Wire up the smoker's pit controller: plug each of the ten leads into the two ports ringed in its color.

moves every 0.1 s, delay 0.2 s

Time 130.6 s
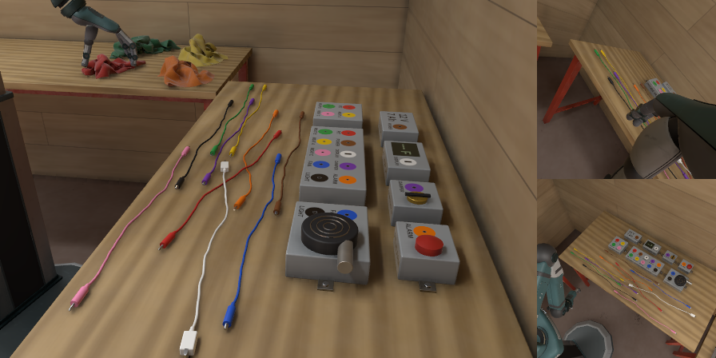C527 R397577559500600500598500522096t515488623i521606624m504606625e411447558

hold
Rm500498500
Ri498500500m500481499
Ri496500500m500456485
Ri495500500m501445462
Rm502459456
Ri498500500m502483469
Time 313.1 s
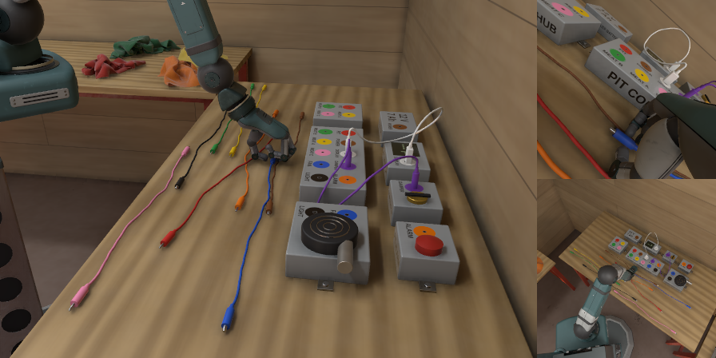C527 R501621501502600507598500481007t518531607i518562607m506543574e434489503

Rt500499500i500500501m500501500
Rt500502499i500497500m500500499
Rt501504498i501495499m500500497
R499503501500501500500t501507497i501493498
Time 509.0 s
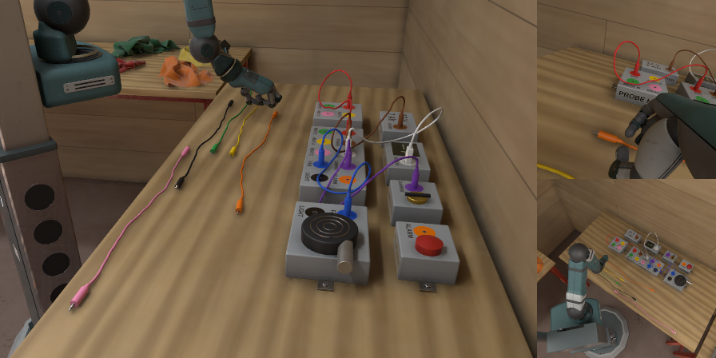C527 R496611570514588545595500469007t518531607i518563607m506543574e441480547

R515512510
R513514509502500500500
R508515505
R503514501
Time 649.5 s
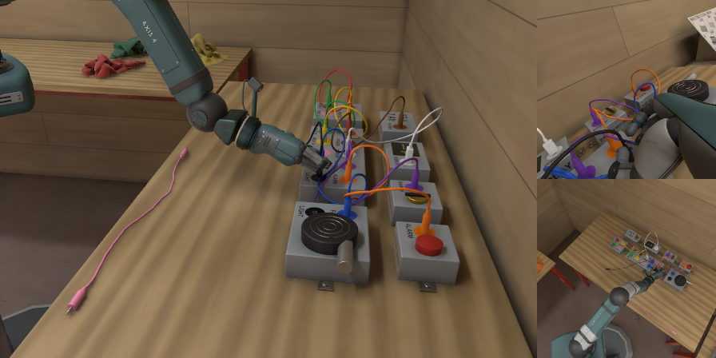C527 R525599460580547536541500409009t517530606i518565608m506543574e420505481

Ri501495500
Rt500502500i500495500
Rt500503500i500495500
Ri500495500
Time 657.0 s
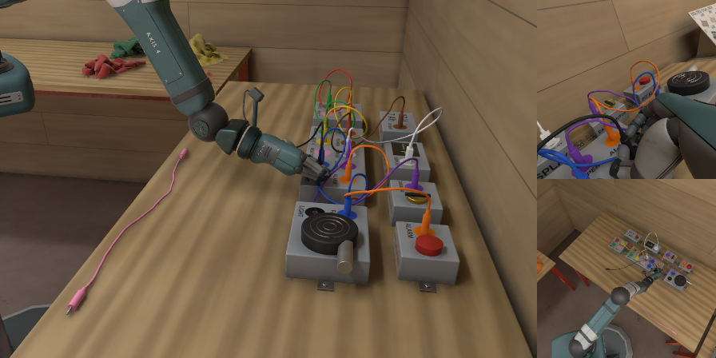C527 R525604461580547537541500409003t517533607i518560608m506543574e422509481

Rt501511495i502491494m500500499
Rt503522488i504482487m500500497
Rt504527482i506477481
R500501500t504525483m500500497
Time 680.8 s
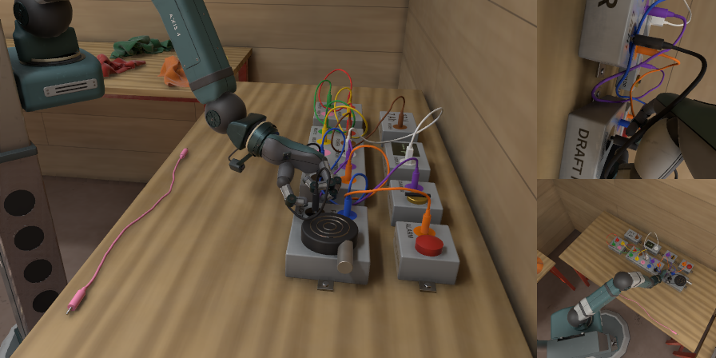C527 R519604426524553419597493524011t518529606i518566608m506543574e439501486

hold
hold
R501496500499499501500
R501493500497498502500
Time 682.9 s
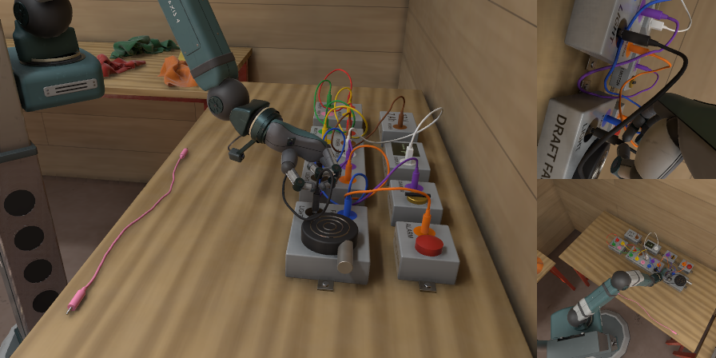C527 R521597426526547416596500529000t518535606i519555608m506544574e438497488

Rt501503498i501496497m500500499
Rt501504498m500500498
Ri501495498m500500497
R499502500t500504498m500500497
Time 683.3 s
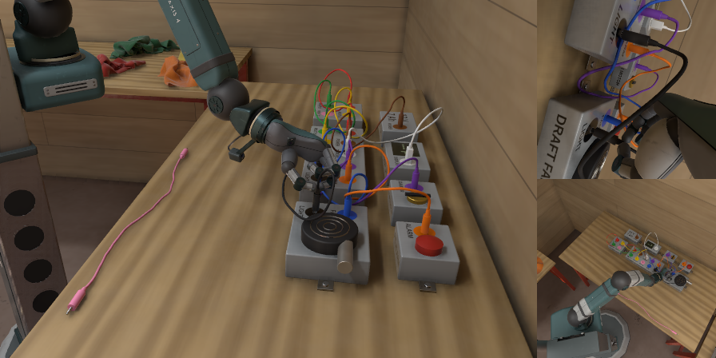C527 R521597426526547416596500529000t517536607i519553608m506544574e438497488

R498504499t501505497i501494497m500500497
R498506499t501506497m500500497
R498508500500500500500i500493496
R498508500t502507497i501492495m500500498
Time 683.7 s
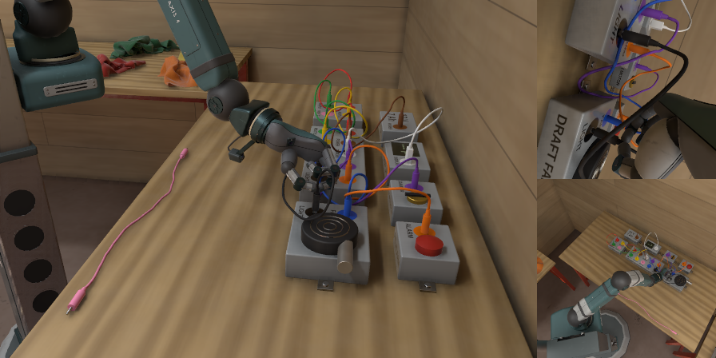C527 R521597426526547416596500529000t517536606i520552608m507544571e438497488

R498507500
R499508500t502508496i502491494
R499510500
R499510501t501510495i500490494m500500499
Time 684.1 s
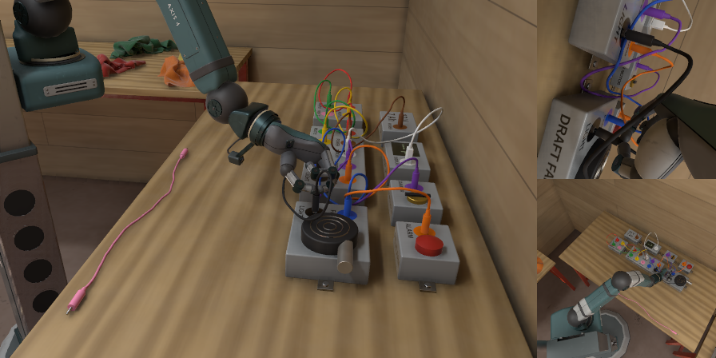C527 R520598426526546415596499529000t518536607i522553609m507544568e438498487

R499509501
R498510501t502511495i502489494m500500498
R498511500
Rt502512494i503488493
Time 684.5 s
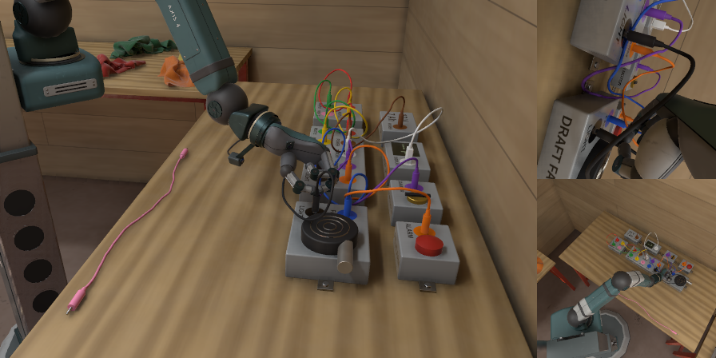C527 R520599426526546415596499529000t517536606i519553608m507544567e438498487

Rt502512493i502487492m500500499
hold
Rt502513492i503486491m500501499
hold
R497511500t502514491i503485490m500501498
hold
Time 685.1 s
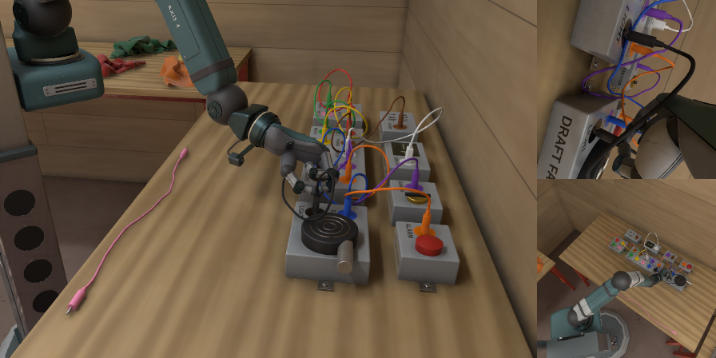C527 R520599426526546415596499529000t517537606i519553608m507544565e438498487

R497511500
hold
hold
R498509500
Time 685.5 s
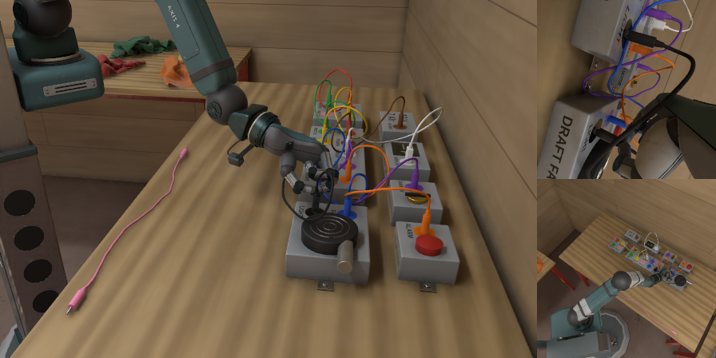C527 R520599426526546415596499529000t517537606i519553608m507545563e438498487

hold
hold
R499505500
R500502500t502514492
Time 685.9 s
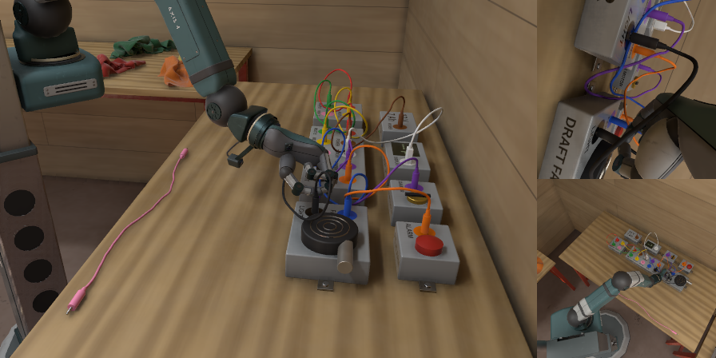C527 R520600426526546415596499529000t517537606i519553608m507545563e438499487

R500501500t502509494i502491493m500500502
Rt501500499i500503497m500499503
Rt500493500i498511499m500497509
Rt500491502i498512500m500499509
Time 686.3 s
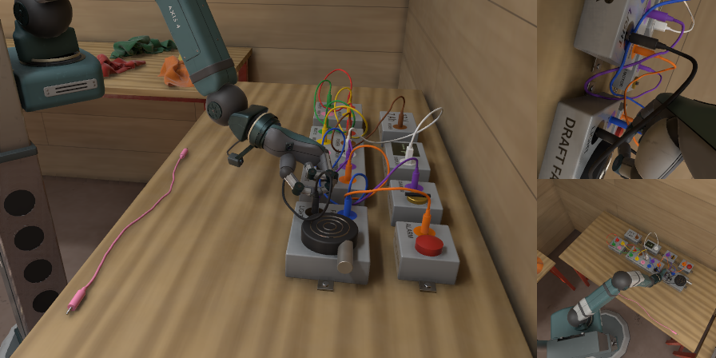C527 R520599426526547416596499529000t517537606i519553609m507545563e438498487

Rt500491502
Rt500497500i500503500m500500502
Rm500500501
hold
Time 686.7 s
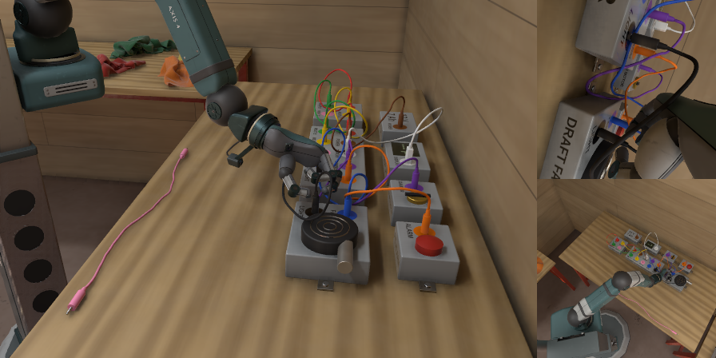C527 R520600426525547415596500529010t518529607i518565608m507543573e438498487

hold
R498496505
R497492510500499500500
R496485516500498500500
R493479519500498500500
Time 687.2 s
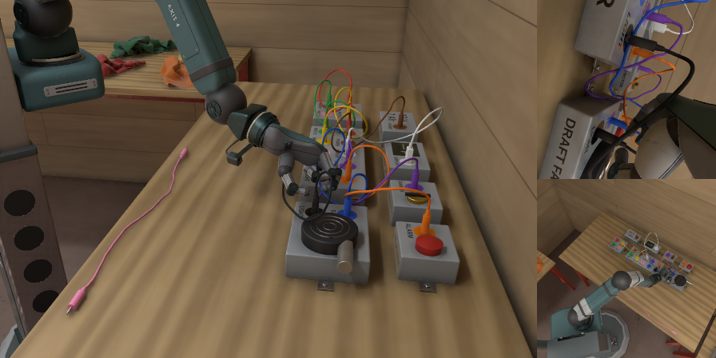C527 R519599428526547416596500529011t518529606i518565607m507543574e438497487

R482477523500498500500
R471479527
R463484529500499500500
R460487529
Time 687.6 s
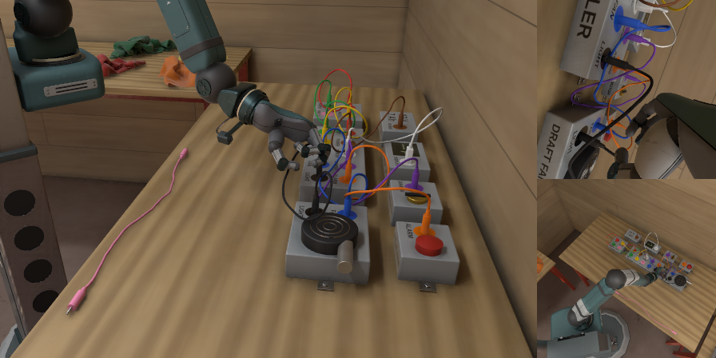C527 R514590436528547416595500532011t518529606i518565607m507543574e434489492

R462490525
R468492521500500500500
R475494516
R482495511
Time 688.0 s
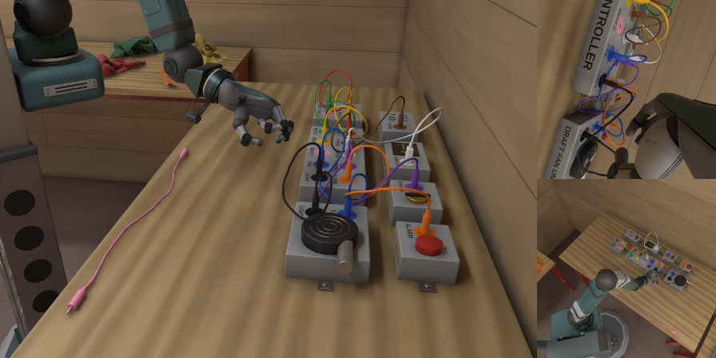C527 R498585448529547417594499533011t518529606i518565607m507543574e425478498

R490497506500500501500
R496500502
hold
hold
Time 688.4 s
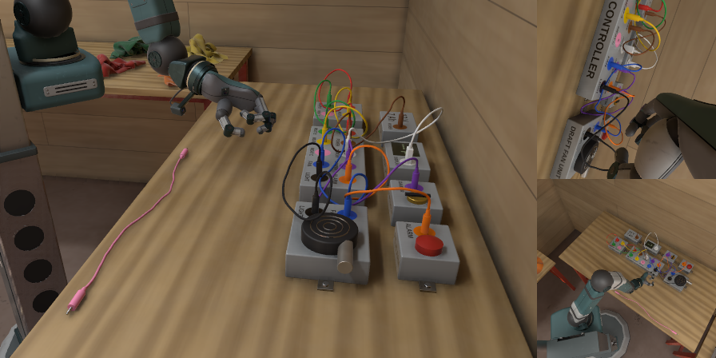C527 R492583452530547417594500533011t518529606i518565607m507543574e421473501

R504499498504501501500
R509498496509503503500t500504499i500497499m500500499
R514497494515505504500t500501500i499500500m500500501
R517497493519507506500t500506498i500495498m500500499
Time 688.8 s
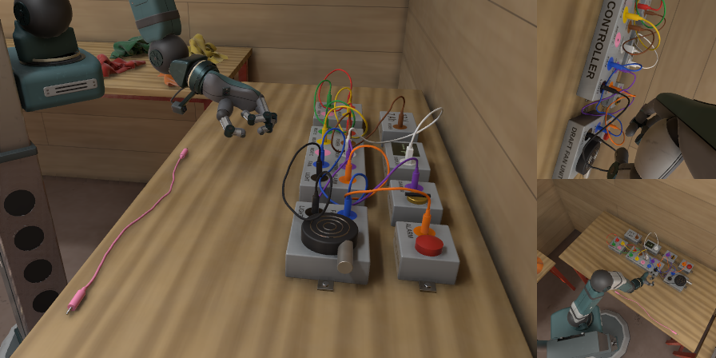C527 R493583452528551418595500532010t518529606i518565607m507543574e421473501

R521496492522510507500t500499500i500500501m500500501
R524495492524512508500t501504499i501496499m500500499
R525495492525514510500t500498501i500501501m499500501
R525496492524515511500
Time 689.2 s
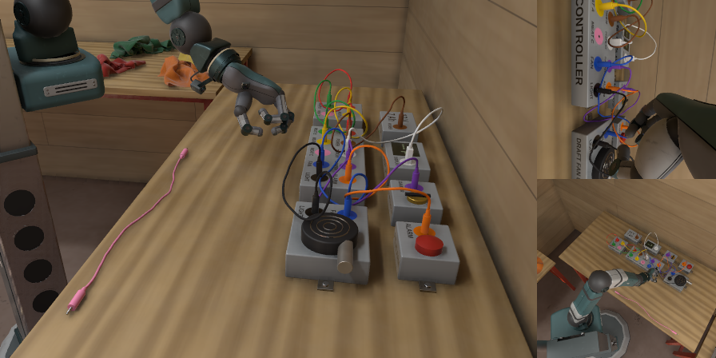C527 R500583449513574434598501521006t518532605i518562607m507543574e419472502

R525497492523516511500i499502501m500500501
R527498492521517511500
R533502494521517512500
R539509497519517513500
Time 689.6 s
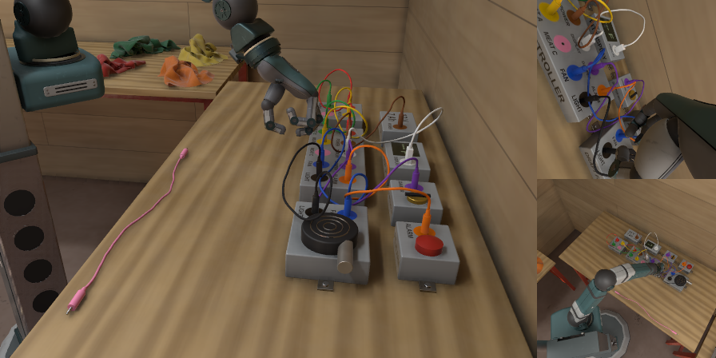C527 R510582446488592463599513501007t518531606i518563608m506543574e424476499

R536523500516514512500
R528535501511511509500
R514539502506506505500
R502535502
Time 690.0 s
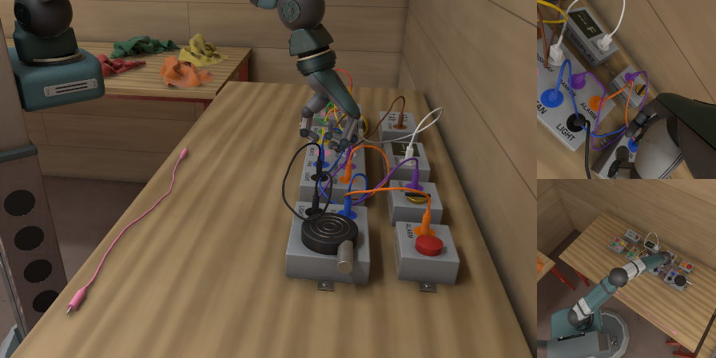C527 R523589447466594492593533484007t518531606i518563608m506543574e439495492

R498525501
R498515501
R499508500
hold
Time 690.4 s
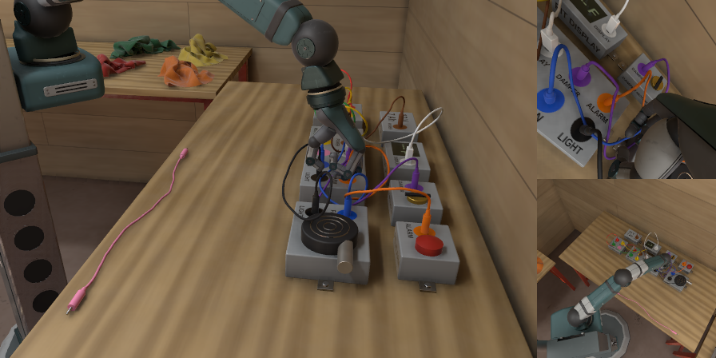C527 R525602447463593497591536482007t518531606i518563608m506543574e445508490

hold
R500499500500501500500
hold
R500500500500500500500
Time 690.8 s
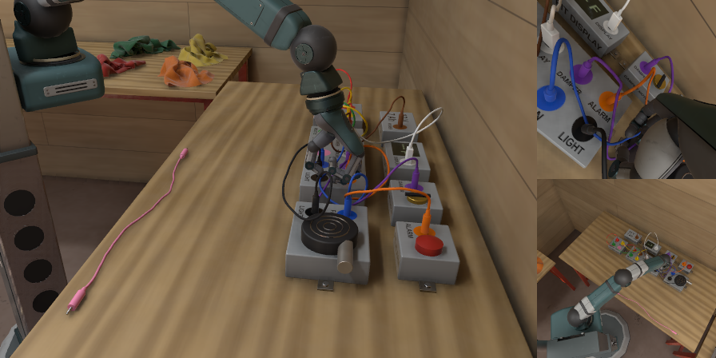C527 R525603447463593496592536482007t518531606i518563608m506543574e446508489

hold
R499505501
R498511501
R497517501
R497520500
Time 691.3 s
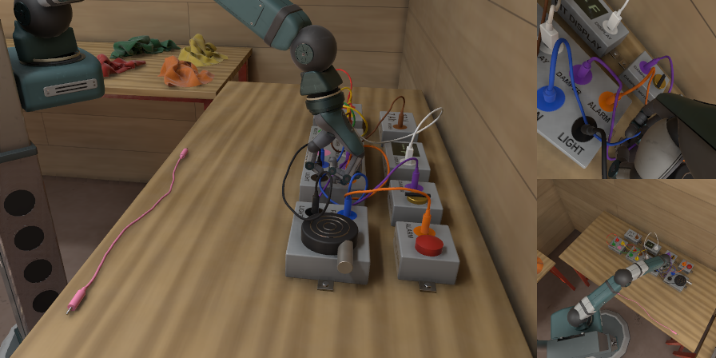C527 R525604447463593497592536482007t518531606i518563608m506543574e446509489

R498516500
R499510500
hold
hold
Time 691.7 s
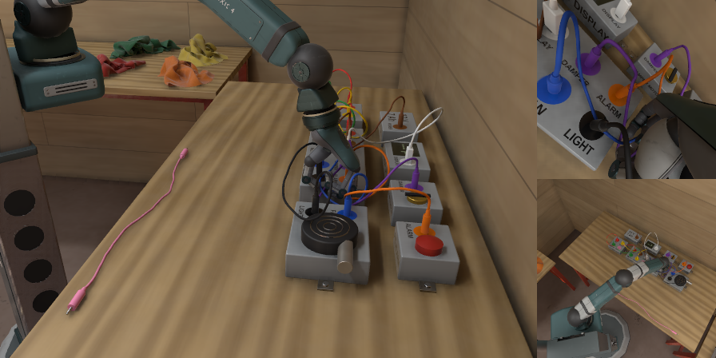C527 R523611448463593497591536482007t518531606i518563608m506543574e447512489

Rt500505500i501495500
hold
Ri501495500
Ri500495500
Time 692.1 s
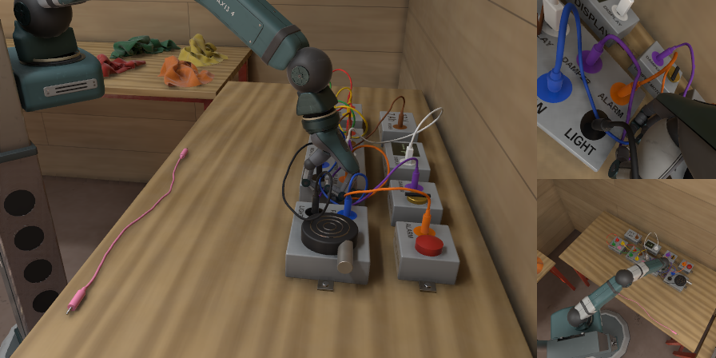C527 R523612448463593497592536482006t518531606i518562608m506543574e447512489

Ri500495500
Rt500502500i500495500
Rt500503500i501495499
Rt500504500i501494499
